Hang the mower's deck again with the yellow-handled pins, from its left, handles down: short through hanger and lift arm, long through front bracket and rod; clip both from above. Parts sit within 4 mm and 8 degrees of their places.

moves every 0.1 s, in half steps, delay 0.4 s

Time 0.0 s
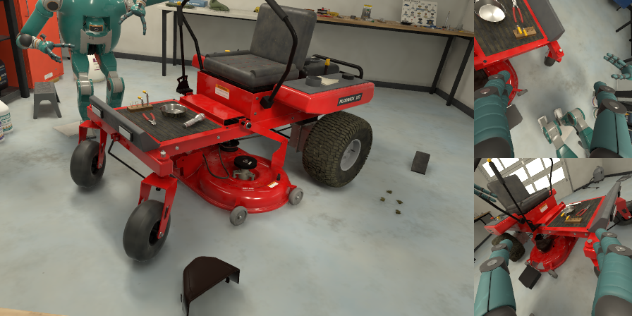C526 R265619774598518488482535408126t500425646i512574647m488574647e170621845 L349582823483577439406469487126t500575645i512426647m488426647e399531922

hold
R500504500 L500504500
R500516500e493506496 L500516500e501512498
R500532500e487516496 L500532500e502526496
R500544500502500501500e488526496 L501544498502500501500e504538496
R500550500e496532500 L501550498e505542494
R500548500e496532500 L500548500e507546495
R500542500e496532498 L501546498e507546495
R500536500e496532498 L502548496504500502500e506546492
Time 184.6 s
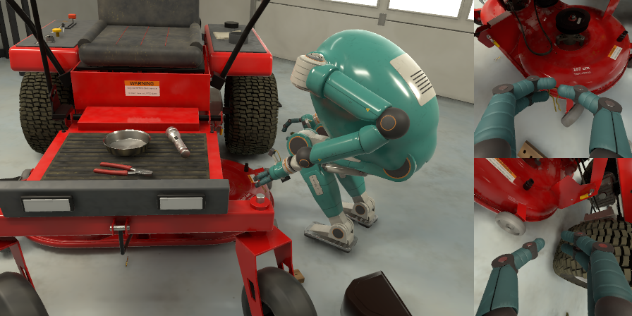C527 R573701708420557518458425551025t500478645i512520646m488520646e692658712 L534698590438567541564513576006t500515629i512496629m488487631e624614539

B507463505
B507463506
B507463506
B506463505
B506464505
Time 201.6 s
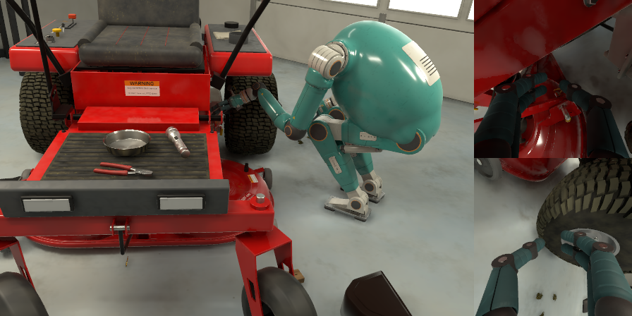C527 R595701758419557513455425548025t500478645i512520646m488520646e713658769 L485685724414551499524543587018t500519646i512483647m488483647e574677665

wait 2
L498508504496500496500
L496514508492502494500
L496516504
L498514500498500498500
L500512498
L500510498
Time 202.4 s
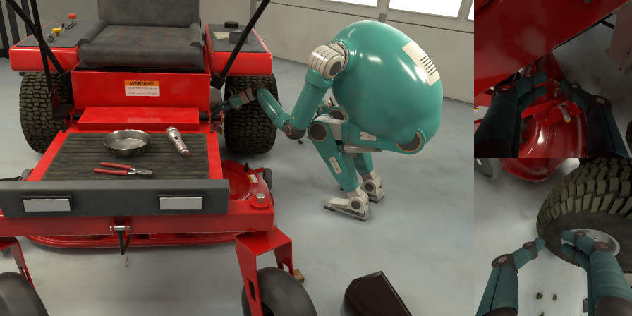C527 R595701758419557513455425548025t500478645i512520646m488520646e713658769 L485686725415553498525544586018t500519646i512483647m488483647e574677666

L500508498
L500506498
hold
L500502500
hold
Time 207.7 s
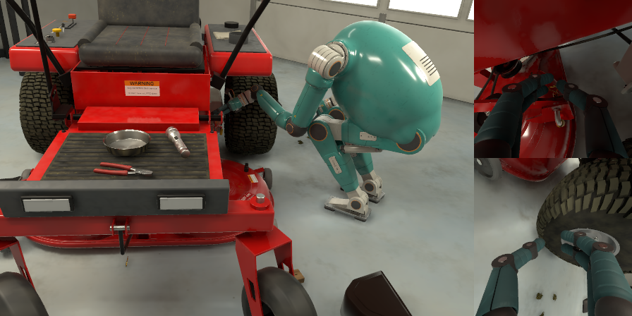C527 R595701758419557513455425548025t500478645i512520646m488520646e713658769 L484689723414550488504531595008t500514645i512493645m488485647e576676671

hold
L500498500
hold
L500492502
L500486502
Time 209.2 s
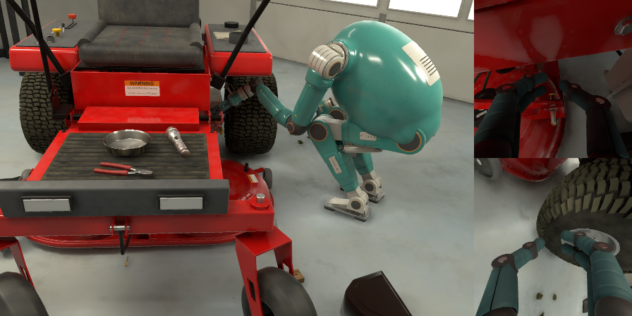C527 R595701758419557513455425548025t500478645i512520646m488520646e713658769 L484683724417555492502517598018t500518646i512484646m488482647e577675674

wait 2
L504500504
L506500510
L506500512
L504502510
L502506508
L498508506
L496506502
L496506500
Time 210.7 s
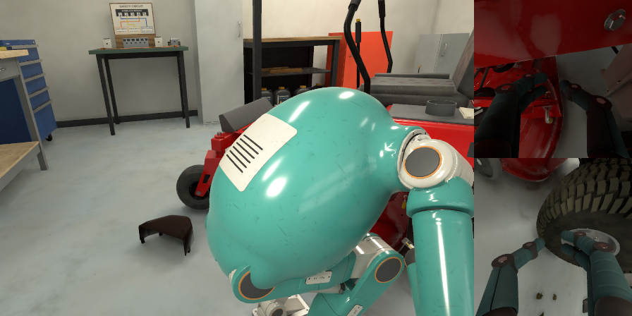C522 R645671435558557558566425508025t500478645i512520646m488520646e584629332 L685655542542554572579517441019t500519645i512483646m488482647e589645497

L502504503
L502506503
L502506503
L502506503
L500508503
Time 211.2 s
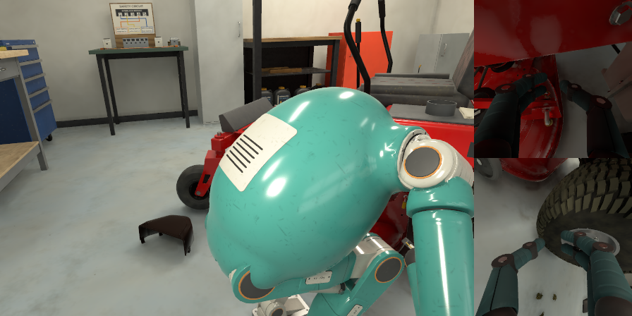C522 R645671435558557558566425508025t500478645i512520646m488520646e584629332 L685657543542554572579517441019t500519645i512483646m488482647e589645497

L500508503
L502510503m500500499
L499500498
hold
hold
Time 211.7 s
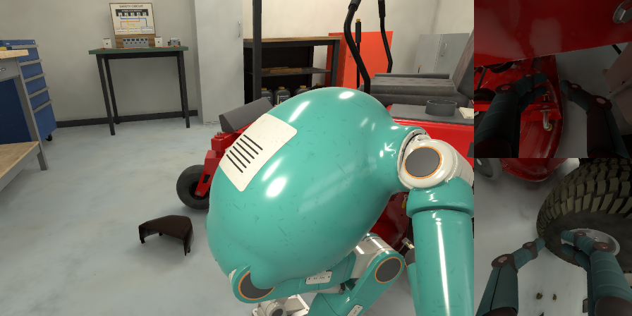C522 R645671435558557558566425508025t500478645i512520646m488520646e584629332 L686658544542554573579517441019t500519645i512483646m488482647e589645498

hold
Lm500500501
hold
L500502500
hold
hold
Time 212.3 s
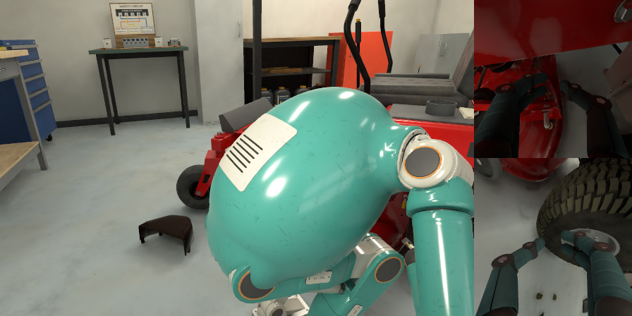C522 R645671435558557558566425508025t500478645i512520646m488520646e584629332 L685658544542554572579517441019t500519645i512483646m488482646e589645498

Lm500501500
L497502500
L498498497
L496494495
L495492494
L496488495
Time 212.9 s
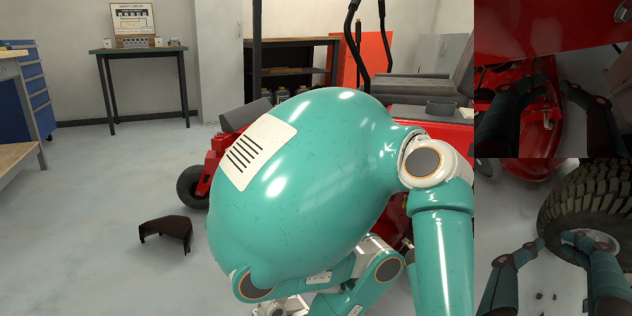C522 R645671435558557558566425508025t500478645i512520646m488520646e584629332 L685658544542554572579517441019t500519645i512483646m488482647e589645498

L499486498
L500484500m500499500
L497484502
L497486502
hold
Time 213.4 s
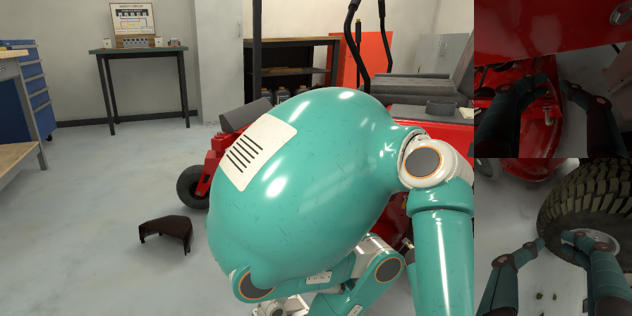C522 R645671435558557558566425508025t500478645i512520646m488520646e584629332 L684656543542555572579517441018t500519645i512483646m488483647e588645497

hold
hold
L467502475504512509500
L434504454510524520500e428524493
L424512466511530529500e423522509
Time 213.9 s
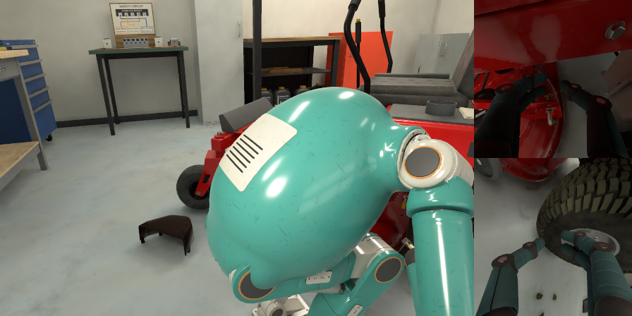C522 R645671435558557558566425508025t500478645i512520646m488520646e584629332 L684652543542554572579517441019t500519645i512483646m488482647e589645497

L427522488510534537500
L430528502506538543500
L429530507503538542500t500504500i500495500m500496500
L422532512498538538500t500513500i500486500m500487500e434506545
L415536512493536535500t500521500i500479500m500479500e426502548
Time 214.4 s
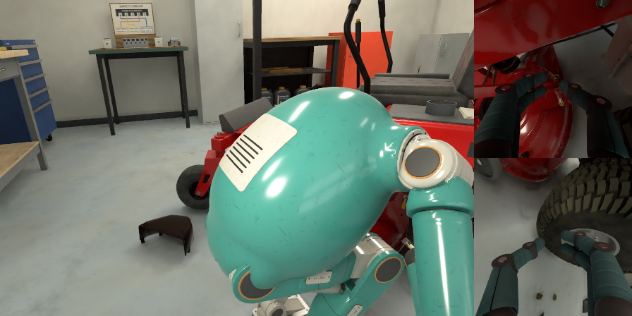C522 R645671435558557558566425508025t500478645i512520646m488520646e584629332 L673654537546556569566530431019t500519645i512483646m488482647e577649497

L411538513487530529500t500525500i500475500m500475500e422498542
L408538512483524525500t500518500e417492533
L406538514478518521500e417488525
L406538514475514516500e415484519
L408534512473514514500e417480518
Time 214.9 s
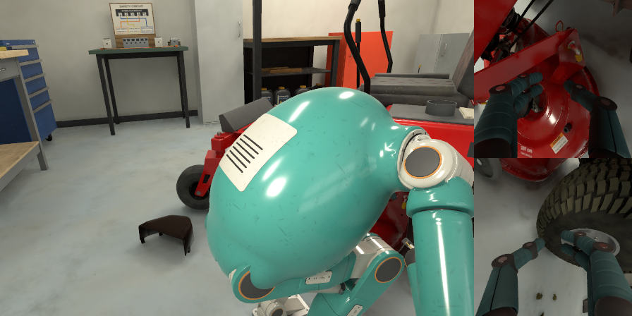C522 R645672435558557558566425508025t500478645i512520646m488520646e584629332 L652663538544572553523548415040t500529646i512472647m488472647e558651507

L406532514473514514500e415474519
L405528515475520513500e414464525
L404526518478526514500e413456533
L402520519481534511500
L402516519483542510500
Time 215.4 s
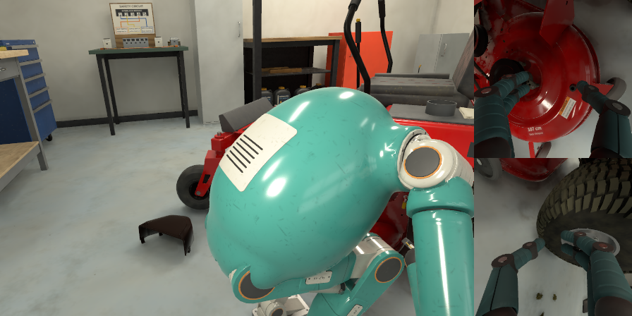C522 R645672435558557558566425508025t500478645i512520646m488520646e584629332 L626673541537588529499531405075t500547646i512455646m488454647e535647514

L404512518487550509500
L407510515490554507500
L404514510495554506500
L402520504500552503500
L401524500502552503500
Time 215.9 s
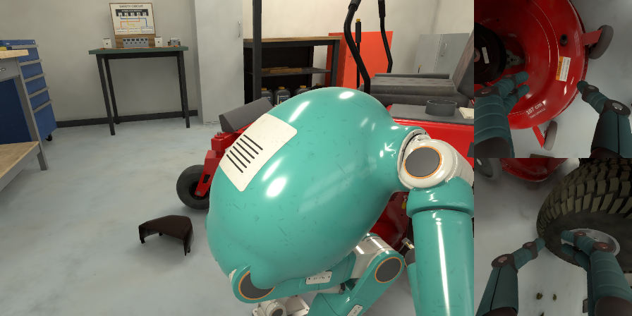C522 R645671435558557558566425508025t500478645i512520646m488520646e584629332 L598680545530595501468511406076t500547646i512454646m488454647e510634523

L402526497502552503500e453436497
L405528495502552503500
L405528495504550505500
L404530493504550505500
L405532492502550503500
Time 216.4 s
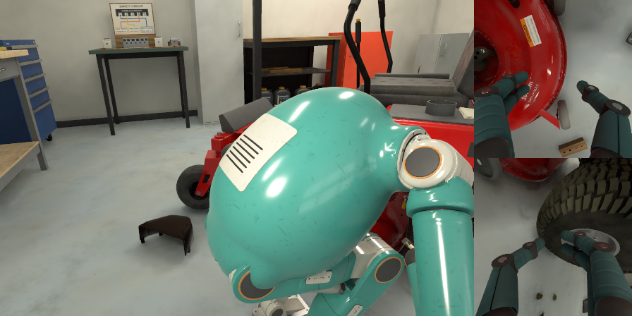C522 R645671435558557558566425508025t500478645i512520646m488520646e584629332 L572685547521597485427505432076t500547646i512454646m488454647e491612529

L404532490502550503500
L404532490502548503500e485462496
L403532489501548504500e488468497
L410532489500546503500e492474499
L425526492500540503500
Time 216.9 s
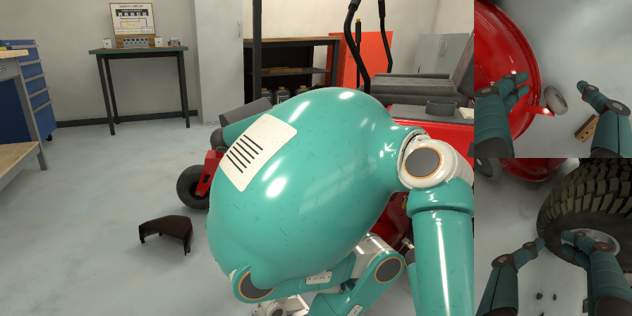C522 R645671435558557558566425508025t500478645i512520646m488520646e584629332 L545693545509598480404504474076t500547646i512454646m488454647e483596529

L444520494500530503500
L470510497500516503500
hold
hold
hold
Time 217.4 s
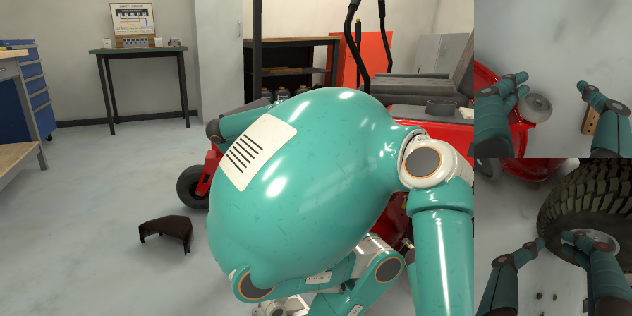C522 R645671435558557558566425508025t500478645i512520646m488520646e584629332 L520701542498598479401501517076t500547646i512454646m488454647e480588528

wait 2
B499503500
L500500500 B498507500
B498512499
B497517498
B495521498
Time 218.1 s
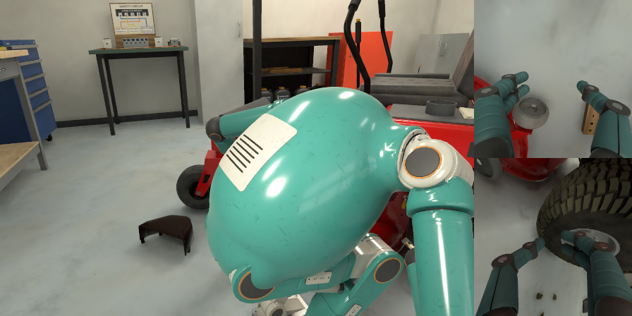C522 R645671435558557558566425508025t500478645i512520646m488520646e584629332 L516702542495598479403500524076t500547646i512454646m488454647e480587529

B494525499
B494528498
B493531498
B492534498
B492536498
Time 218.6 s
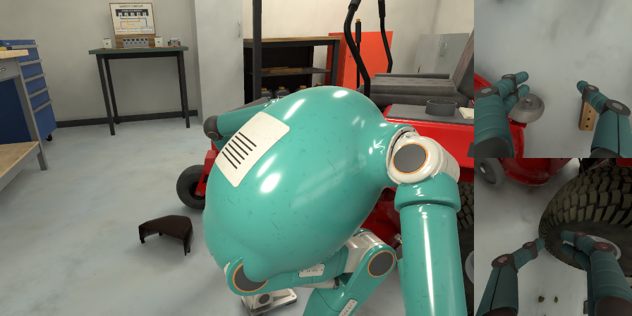C522 R641672441558557557566425508025t500478645i512520646m488520646e580629338 L513702548495598480403500524076t500547646i512454646m488454647e476587536

B492536497
B492536497
B492536497
B493535498
B493534498
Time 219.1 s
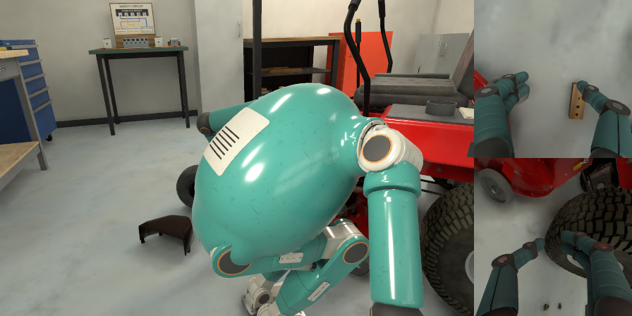C522 R631671455559557557566425508025t500478645i512520646m488520646e569629353 L504702564495598480403500525076t500547646i512454646m488454647e467587551

B493531498
B494528498
B495524498
B495521498
B496516499
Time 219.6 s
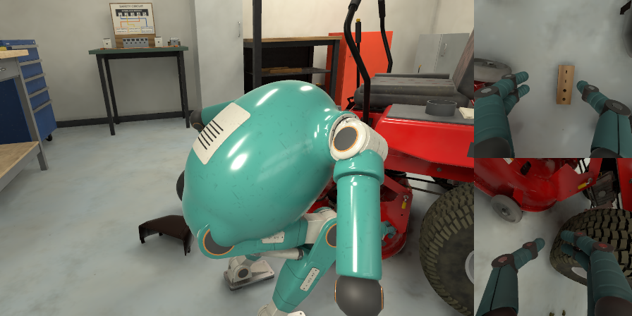C522 R621672471559557556566425507025t500478645i512520646m488520646e558629370 L495702581495598480403500526076t500547646i512454646m488454647e458587569

B497511499
B499507500
hold
hold
hold
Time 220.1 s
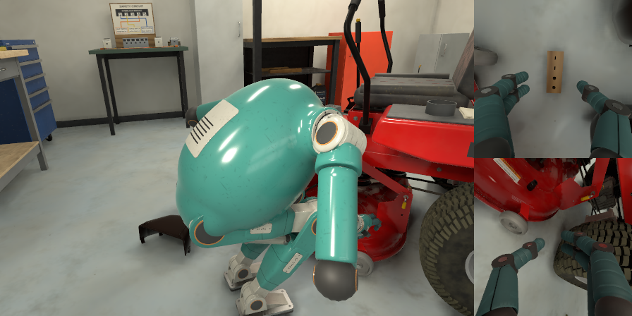C522 R614671482560557556566425507025t500478645i512520646m488520646e551629381 L489703592495598479403500526076t500547646i512454646m488454647e452587581

hold
L501532502t500499500i500501500m500501500
L502564503
L502574503
L500572503
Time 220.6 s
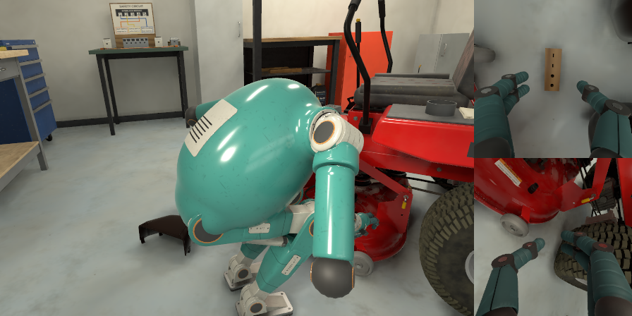C522 R614672483560557556566425506025t500478645i512520646m488520646e550629382 L488702594495598480403500526076t500547646i512454646m488454647e451587582

L500572503
L500572500
L500564497
L500554493
L500540493
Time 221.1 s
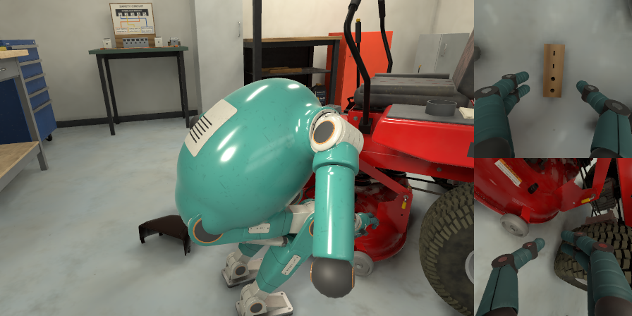C522 R614671483560557556566425506025t500478645i512520646m488520646e550629383 L488717595495598479403500526075t500546646i512455646m488455647e456599583

L498530494
L498520497
L500514497
L499508498
hold
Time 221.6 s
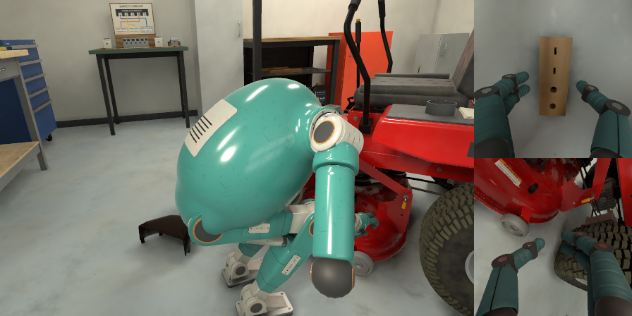C522 R614671483560557556566425506025t500478645i512520646m488520646e550629383 L488734594495598479404500526074t500546646i512455646m488455647e463612582

hold
Lt500497500i500504500m500504500
Lt500496500
Lt500499500i500501500m500501500
Lt500495500i500504500m500503500
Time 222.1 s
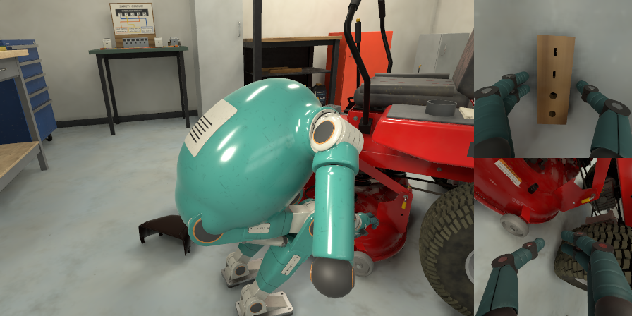C522 R614672483560557556566425506025t500478645i512520646m488520646e550629383 L488737593495598480403500526074t500546646i512455646m488455647e464615581

Lt500498500i500501500m500501500
Lt500497500i500503500m500503500
Lt500501500i500500501m500501500
Lt500501500i500499500
Li500499500
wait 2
Lt500492500i500508500m500508500
Lt500488500i500512500m500512500
Lt500488500i500512500m500512500
Lt500498500i500501500m500501500
Lt500495498i500503499m500504499
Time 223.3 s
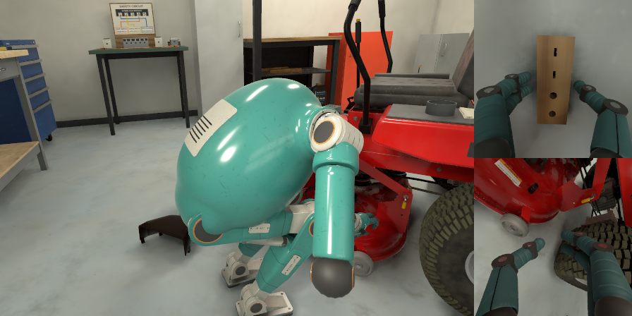C522 R614672483560557556566425506025t500478645i512520646m488520646e550629383 L488737593495598480403500526066t500542646i512459647m488459647e464614581

Lt500488497i500508498m500508498
Lt500484495i500512497m500512497
Lt500486496
Lt500484496i500513497m500514497
hold
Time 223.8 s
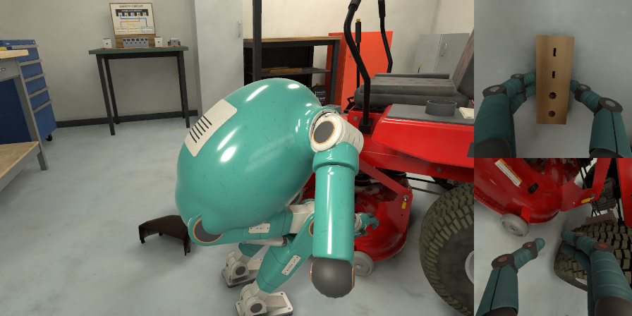C522 R614672483560557556566425506025t500478645i512520646m488520646e550629383 L488737593495598480403500526047t500532645i512468646m488468647e464614581

hold
L500488500e492494493
L500472500
L500456500
L500446500
L500464500
L500488500
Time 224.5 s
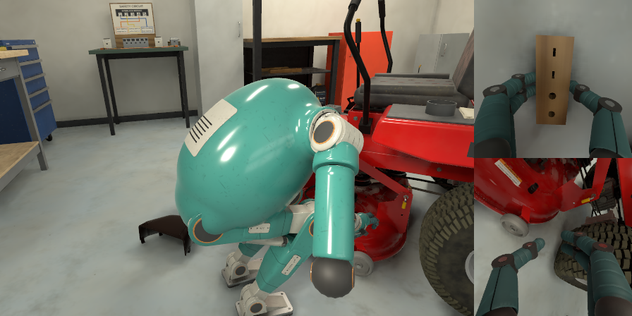C522 R614671483560557556566425506025t500478645i512520646m488520646e550629383 L488735593495598480403500526045t500531645i512469646m488469646e464614581

hold
hold
hold
hold
hold
L522460503498476501500
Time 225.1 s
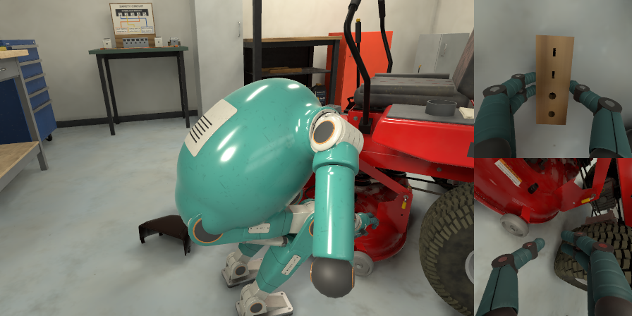C522 R614672483560557556566425506025t500478645i512520646m488520646e550629383 L488727593495598480403500526045t500531645i512469646m488469646e459607581

L546420507497452502500
L559408508495444504500
L566418504494444502500
L574424504496442501500e489492483
L578430503496440498500
L585438503495440496500
L591446501495442496500
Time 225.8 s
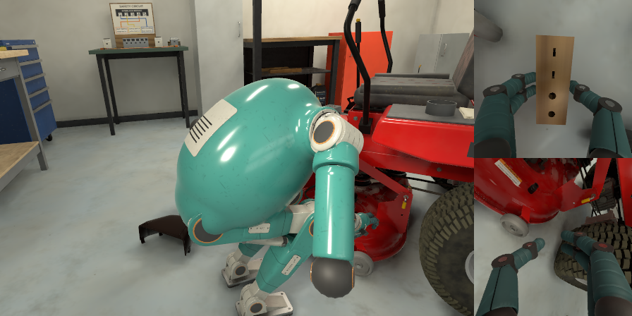C522 R614671483560557556566425506025t500478645i512520646m488520646e550629383 L498711594500597476400498493045t500531645i512469646m488469646e455601580

L594454498495442494500
L598460496495442494500
L598464493495442494500e525558473
L600466489497442492500
L598470483498442491500
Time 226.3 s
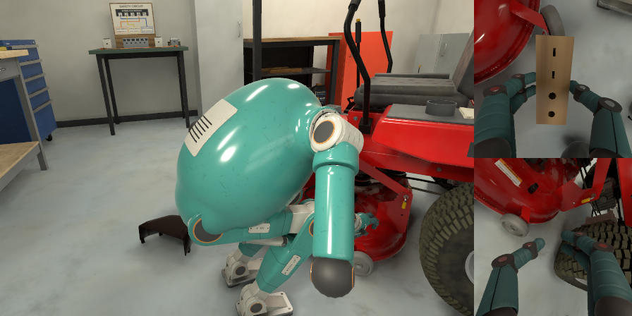C522 R614672483560557556566425506025t500478645i512520646m488520646e550628383 L522694595515596477419499441045t500531645i512469646m488469646e455602576

L600472479497442490500
L600474476497442490500
L595478475497444490500
L580482479497454490500
L556488485498466491500
